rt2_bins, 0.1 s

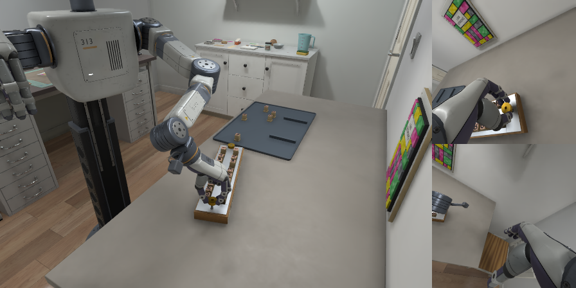R 469 -328 1261, 0 0 -100, 100 0 0, 96, tips 15 -12 123, 21 106 124, 4 106 125, -13 107 122, -28 104 102. L 636 -7 930, 0 0 -100, -68 -74 0, 18, tips 15 -28 124, 24 -61 126, 6 -63 125, -10 -43 56, -22 -42 51. Base. Camera 1028 -415 1434, -59 63 -50, 73 69 1

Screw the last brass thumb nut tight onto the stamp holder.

0 128 128 128 128 128 128 0 128 128 128 128 128 128 128 128 128 128 128 128 128 128 128 128 128 126 128 128 128 246 128 128 128 128 128 128 128 128 128 128 128 128 128 128 128 128 128 128
